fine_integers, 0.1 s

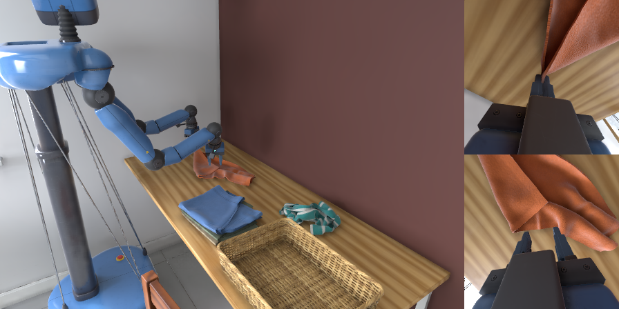R 606 -104 104, 16 33 -93, 91 -40 1, 47. L 608 212 82, 0 0 -100, -82 -57 0, 4. Base. Camera -52 -1493 805, 44 81 -39, 88 -48 0
60621,-10399,10392,-24343,-15871,-4708,4680,60830,21194,8168,27842,-14552,57,387,0,0,0

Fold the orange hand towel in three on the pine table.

61969,-8439,9657,-23087,-17467,-4378,4680,60837,21201,8167,27814,-14589,55,228,-18,5,0
